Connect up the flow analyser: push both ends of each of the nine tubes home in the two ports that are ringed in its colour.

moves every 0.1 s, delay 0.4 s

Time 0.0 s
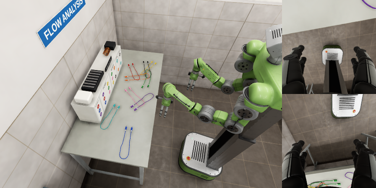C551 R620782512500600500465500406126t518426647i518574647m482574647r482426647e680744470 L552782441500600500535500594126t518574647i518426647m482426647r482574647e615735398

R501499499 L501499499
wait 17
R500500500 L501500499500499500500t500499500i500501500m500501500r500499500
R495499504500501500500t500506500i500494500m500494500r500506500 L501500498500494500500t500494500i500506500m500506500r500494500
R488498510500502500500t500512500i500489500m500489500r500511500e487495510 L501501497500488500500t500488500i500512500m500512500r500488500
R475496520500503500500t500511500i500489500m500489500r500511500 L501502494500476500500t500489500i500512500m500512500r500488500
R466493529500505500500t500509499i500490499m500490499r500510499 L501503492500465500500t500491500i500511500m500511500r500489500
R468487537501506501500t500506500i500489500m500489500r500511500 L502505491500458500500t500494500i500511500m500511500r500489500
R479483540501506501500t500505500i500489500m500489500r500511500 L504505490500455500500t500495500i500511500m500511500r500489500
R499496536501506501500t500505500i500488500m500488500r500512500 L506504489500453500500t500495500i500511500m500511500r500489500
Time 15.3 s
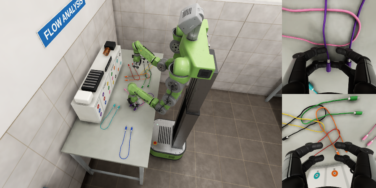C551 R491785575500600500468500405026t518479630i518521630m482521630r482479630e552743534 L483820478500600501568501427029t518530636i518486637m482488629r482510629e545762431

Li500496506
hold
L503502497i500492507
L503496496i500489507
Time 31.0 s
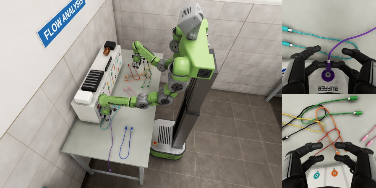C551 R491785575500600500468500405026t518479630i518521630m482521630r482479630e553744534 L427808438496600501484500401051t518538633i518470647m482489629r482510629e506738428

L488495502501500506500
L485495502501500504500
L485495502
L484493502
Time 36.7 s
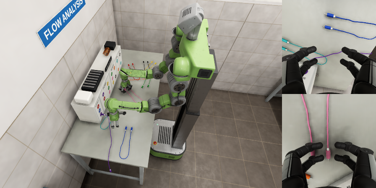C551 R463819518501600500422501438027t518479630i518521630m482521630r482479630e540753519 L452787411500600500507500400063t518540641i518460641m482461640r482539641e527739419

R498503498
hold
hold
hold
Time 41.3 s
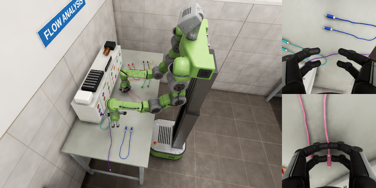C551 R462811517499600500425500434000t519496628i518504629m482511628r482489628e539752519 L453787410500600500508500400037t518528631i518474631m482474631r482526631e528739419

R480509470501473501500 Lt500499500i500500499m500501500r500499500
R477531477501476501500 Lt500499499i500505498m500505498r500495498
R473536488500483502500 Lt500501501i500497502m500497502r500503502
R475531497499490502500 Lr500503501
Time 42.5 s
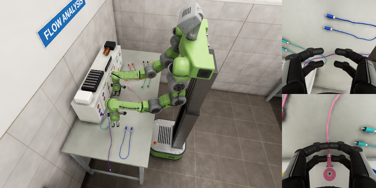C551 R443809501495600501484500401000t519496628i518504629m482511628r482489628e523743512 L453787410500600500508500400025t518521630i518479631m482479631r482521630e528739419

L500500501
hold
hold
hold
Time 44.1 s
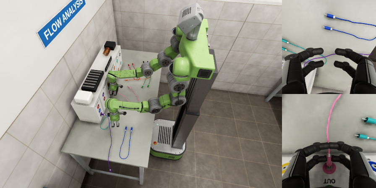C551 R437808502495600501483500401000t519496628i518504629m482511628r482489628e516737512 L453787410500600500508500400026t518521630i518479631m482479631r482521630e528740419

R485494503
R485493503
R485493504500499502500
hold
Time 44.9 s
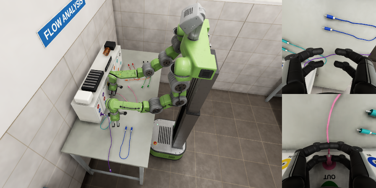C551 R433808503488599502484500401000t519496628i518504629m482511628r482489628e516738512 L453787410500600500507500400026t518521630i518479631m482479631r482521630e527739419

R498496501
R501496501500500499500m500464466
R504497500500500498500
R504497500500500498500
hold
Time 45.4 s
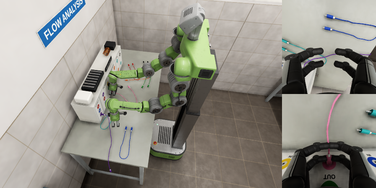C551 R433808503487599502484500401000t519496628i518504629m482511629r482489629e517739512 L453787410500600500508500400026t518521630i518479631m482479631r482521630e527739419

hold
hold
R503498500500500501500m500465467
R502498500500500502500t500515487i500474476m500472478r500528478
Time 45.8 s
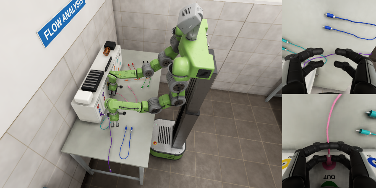C551 R434808503490599502484501401000t519496628i518504629m482511629r482489629e517739512 L452787410500600500508500400026t518521630i518479631m482479631r482521630e528740419

Rt500498498i500496494m500492494r500509494
R503496501t500485503i500514501m500508501r500492501
R505492500t500483504i500518502m500511502r500490502
R509486499t500484503i500519502m500511502r500489502
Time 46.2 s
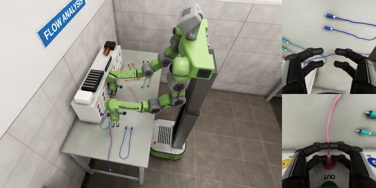C551 R434808503490599502484501401000t519496628i518504629m482511629r482489629e517739512 L452787410500600500508500400026t518521630i518479631m482479631r482521630e528740419

R519478498t500494500i500509501m500507501r500494501
R529472498500497500500t500500499i500502500m500502500r500498500
R536478507500484495500i500498500m500499500r500501500
R537487518500470491500
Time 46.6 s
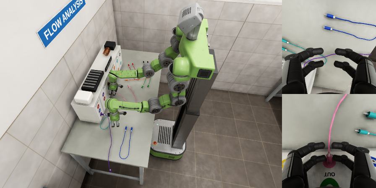C551 R435805502489599502484500401025t519479632i518520631m482520631r482480631e519740512 L452787410500600500508500400026t518521630i518479631m482479631r482521630e528739419

R533495529500462490500t500501500
R529498535501459492500
R526500538501458496500
R524501538501458498500
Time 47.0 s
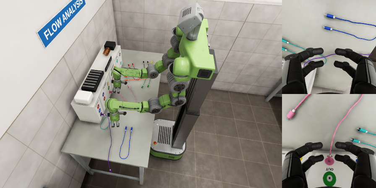C551 R448796505493600500505501400027t519478631i518521631m482521631r482479631e529745514 L453787410500600500508500400026t518521630i518479631m482479631r482521630e528739419

R524501538501458499500
R523500537500458499500
R520501535500461499500
R517501531501465500500
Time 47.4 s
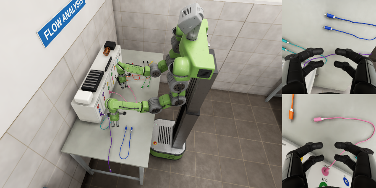C551 R459796520499600500560500420026t519479631i518521631m482521631r482479631e536746520 L452787411500600500507500400026t518521630i518479631m482479631r482521630e528739419

R513501522501474500500
R508500513500484500500
R504499506500492500500
hold
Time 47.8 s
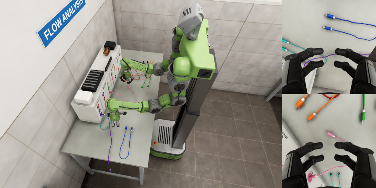C551 R467796534500600500593500463026t519479631i518521631m482521631r482479631e543747524 L453787411500600500508500400026t518521630i518479631m482479631r482521630e528739419

hold
L501499500
B499500500
R501500500 B492500500
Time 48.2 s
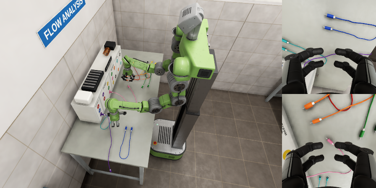C551 R469797538500600500598500478026t519479631i518521631m482521631r482479631e544747525 L452787411500600500508500400026t518521630i518479631m482479631r482521630e528739419

B478499500
B462499500
B450499500
B442499500
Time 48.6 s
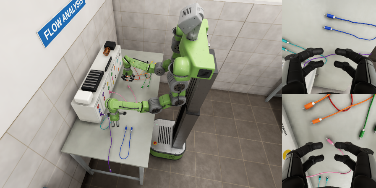C551 R469797537500600500598500478026t519479631i518521631m482521631r482479631e545747525 L453787410500600500508500400026t518521630i518479631m482479631r482521630e529739419

B439499500
B441499501
B450499501
R494502501500500499500 B463499500
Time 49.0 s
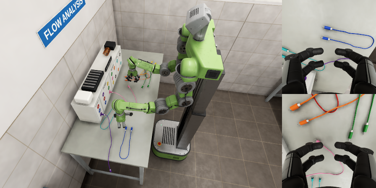C551 R489797535500600500598500478026t519479631i518521631m482521631r482479631e565747522 L472787408500600500508500400026t518521630i518479631m482479631r482521630e548740416

B478499500
hold
hold
hold
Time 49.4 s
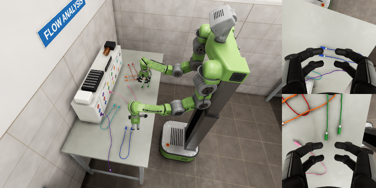C551 R511796531499600500598501478026t519479631i518521631m482521631r482479631e584746519 L495786404499600500508500400026t518521630i518479631m482479631r482521630e568739413

hold
hold
R506497499
hold
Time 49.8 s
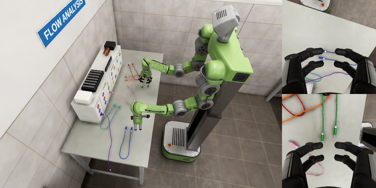C551 R511797531500600500598500478026t519479631i518521631m482521631r482479631e586746519 L494787404500600500508500400026t518521630i518479631m482479631r482521630e570739413

hold
hold
hold
R504503503500501500500
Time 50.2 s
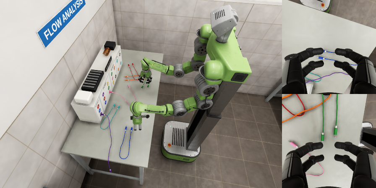C551 R512796531500600500598500478026t519479631i518521631m482521631r482479631e587747518 L496787404500600500508500400026t518521630i518479631m482479631r482521630e571739413

R510507506500503500500
R518512510500505500500
R521516514500506500500
R518515513
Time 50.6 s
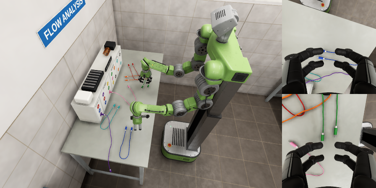C551 R512797531500600500598500478026t519479631i518521631m482521631r482479631e587747519 L495787404500600500508500400026t518521630i518479631m482479631r482521630e570739413

R512511509
hold
R502502501
R501499500
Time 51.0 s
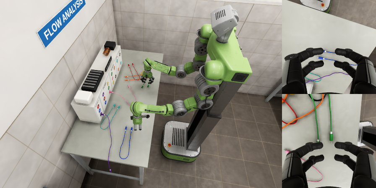C551 R519803537500600500596500471026t519479631i518521631m482521631r482479631e593750519 L495787404500600500508500400026t518521630i518479631m482479631r482521630e570739413

hold
R502500501
R503507505
R504515509
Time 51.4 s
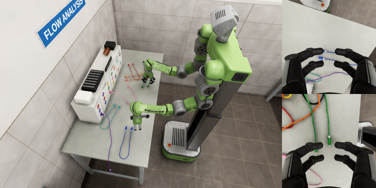C551 R520804537501600500596499471026t519479631i518521631m482521631r482479631e594750519 L495787404500600500508500400026t518521630i518479631m482479631r482521630e570739413

R505527514
R506536516
R505533511500501501500
R503524505
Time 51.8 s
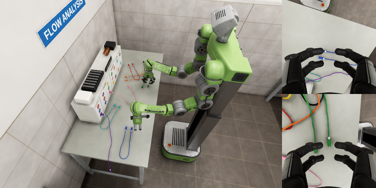C551 R521809540501600500596499471026t519479631i518521631m482521631r482479631e595751519 L495787404500600500508500400026t518521630i518479631m482479631r482521630e570739413

R502512502
hold
hold
hold
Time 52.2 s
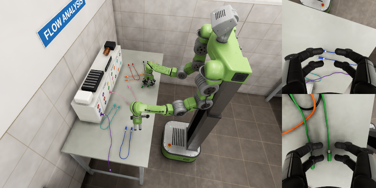C551 R522820544500600500596499471026t519479631i518521631m482521631r482479631e595754520 L495787404500600500508500400026t518521630i518479631m482479631r482521630e570739413

Rt500502500i500497500m500497500r500503500
Rt500504500i500495500m500495500r500505500
Rt500504500i500495500m500495500r500505500
Rt500504500i500495500m500495500r500505500
Rt500503500i500495500m500495500r500505500
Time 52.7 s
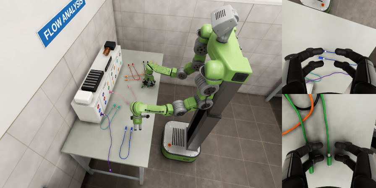C551 R522822544500600500596500471026t519479631i518521631m482521631r482479631e596754520 L495787404500600500508500400026t518521630i518479631m482479631r482521630e570739413

Rt500503500i500495500m500495500r500505500
Rt500503500i500495500m500495500r500505500
Rt500504500i500495500m500500499r500500499
Rt500504500i500495500m500500499r500500499
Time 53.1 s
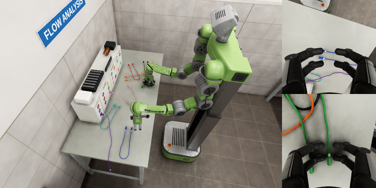C551 R522822544500600500596500471016t519484631i518515631m482515631r482485631e596754520 L495787404500600500508500400026t518521630i518479631m482479631r482521630e570739413

Rt500504500i500495500
Rt500504500i500495500
Rt500504500i500495500
Rt500505499i500494499
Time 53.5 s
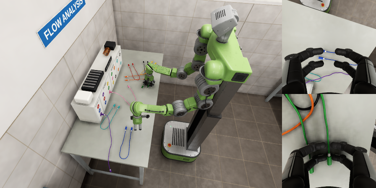C551 R522821544500600500596500471006t519488631i518509631m482514631r482487631e596754520 L495787404500600500508500400026t518521630i518479631m482479631r482521630e570739413

Rt500505499i500498499
Rt500511491i500482487m500483490r500517490
Rt500521482i500469471m500469476r500531476
Rt500527472i500462455m500463462r500537462
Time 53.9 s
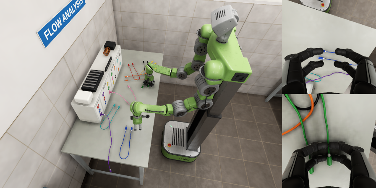C551 R522821544500600500596500471000t519491632i518507632m482514631r482486631e596754520 L495787404500600500508500400026t518521630i518479631m482479631r482521630e570739413

Rt500526474i500463458m500464464r500536464
Rt500526475m500464465r500536465
Ri500463461
Rt501525475i500463460m500463465r500537465
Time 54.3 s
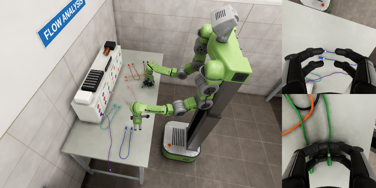C551 R522822544500600500596500471000t519493630i518505631m482511629r482489629e596754520 L495787404500600500508500400026t518521630i518479631m482479631r482521630e570739413

R501498500t501526475i500462459
R501492500t501526474
R501482500t502527473i500461458m500462465r500538465
R502466502500502500500i500461456m500462464r500538464
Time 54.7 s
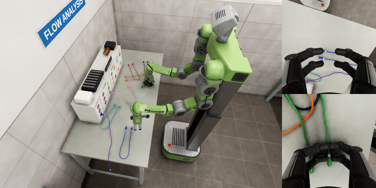C551 R522822544500600500596500471000t518495630i518505630m482511629r482489629e596754520 L495787404500600500508500400026t518521630i518479631m482479631r482521630e570739413

R504454507500504500500t502528471
R511459523500507500500m500461463r500538463
R519472540500510499500
R527486552500512499500
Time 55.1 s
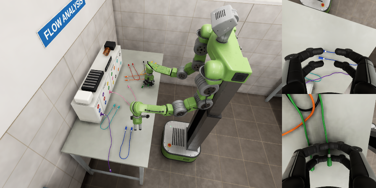C551 R522817544500600500596500470000t517494631i518505631m482511629r482489629e596753520 L495787404500600500508500400026t518521630i518479631m482479631r482521630e570739413

R531494556500512499500
R535496555500511500500
R538494554500511500500
R538493553501511499500
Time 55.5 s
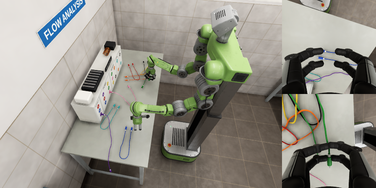C551 R528802555500600500592500460000t516495631i518505631m482511629r482489629e597750523 L495787404500600500508500400026t518521630i518479631m482479631r482521630e570739413

R535493554501512499500
R530493556501512499500
R524493559501511500500
R519493561501511500500
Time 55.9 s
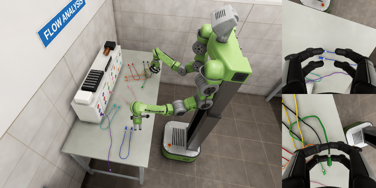C551 R542800578499600499584500445000t516495631i518505631m482511629r482489629e600749529 L495787404500600500508500400026t518521630i518479631m482479631r482521630e570739413

R516493562501511500500
R515492562501511499500
R514491562501511499500
R512488561501511500500
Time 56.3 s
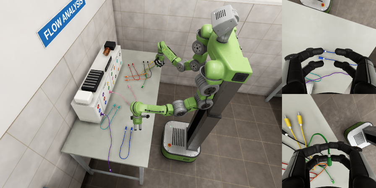C551 R553797602500600499574500432000t516495631i518505631m482511629r482489629e597745542 L495787404500600500508500400026t518521630i518479631m482479631r482521630e570739413

R510481558501512500500
R507465545502512500500
R502450530502511501500
R498440510504511502500
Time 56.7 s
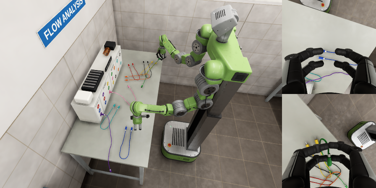C551 R559795628501600499562499422000t516495631i518505631m482511629r482489629e593735562 L495787404500600500508500400026t518521630i518479631m482479631r482521630e570739413

R495436496508511504500
R494437487515511508500
R494438486521511512500
R494439485521511514500
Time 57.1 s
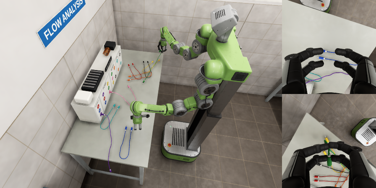C551 R561780645499600500548500412000t515495631i518505632m482511629r482489629e591723574 L495787405500600500508500400026t518521630i518479631m482479631r482521630e570739413

R494438486519510514500
R492439487516509514500
R491439487514509514500
R490439486511509515500
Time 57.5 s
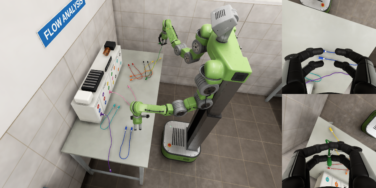C551 R558754642488596524532527409000t515495631i518505632m482511629r482489629e594728562 L495787404500600500508500400026t518521630i518479631m482479631r482521630e570739413

R490439485509509515500
R489439484508508515500
R488439483507507515500
R487440483506507516500
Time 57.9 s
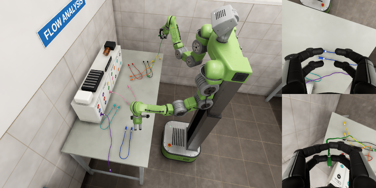C551 R554728637475584548511551415000t515495631i518505632m482511629r482489629e595728558 L495787404500600500508500400026t518521630i518479631m482479631r482521630e570739413

R486441483505507516500
R487443484503506515500
R489448486502504514500
R492461489501503510500
